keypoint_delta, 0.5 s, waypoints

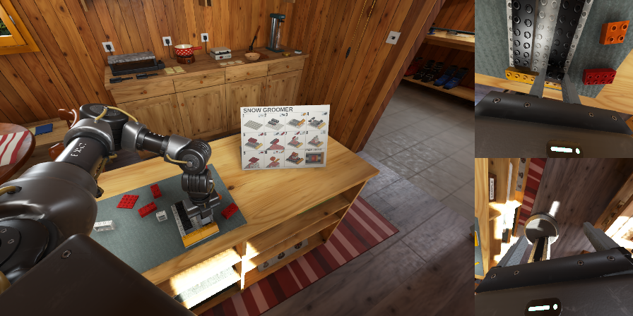R 462 309 135, 0 100 0, 88 0 -47, 110. L -117 634 378, 0 100 0, 87 0 49, 30. Base. Head 28 42. Camera 690, 0 67 74, 100 0 0

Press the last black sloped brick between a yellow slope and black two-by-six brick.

R500500500 L500505501491501495508501504 B500500500 E499500
